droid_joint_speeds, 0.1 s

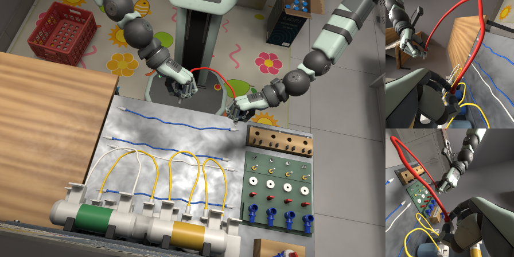R joints 135 27 45 109 3 -5 -89, 522 11 297, 46 19 -87, 7 97 24, 1, tips 15 29 90, 16 49 91, 5 37 53, -9 36 47. L joints 140 45 15 110 -13 -19 -109, 522 174 225, 46 -18 -87, -8 97 -24, 2, tips 14 -29 90, 16 -48 92, 6 -38 52, -8 -37 47. Torso joints 725. Base. Camera 897 36 956, -41 2 -91, -16 98 10

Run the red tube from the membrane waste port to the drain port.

[-0.47, -0.40, 0.05, -0.79, -0.23, -0.33, -0.12, 1.00, 0.000, 0.000, 0.000, 0.000, 0.000, 0.000, 0.000, 0.000, 0.000, 0.000, 0.000, 0.000, -0.66, -0.15, 0.24, -0.86, -0.31, -0.52, 0.01, 1.00, 0.000, 0.000, 0.000, 0.000, 0.000, 0.000, 0.000, 0.000, 0.000, 0.000, 0.000, 0.000, 0.001, 0.000, 0.000, 0.00]
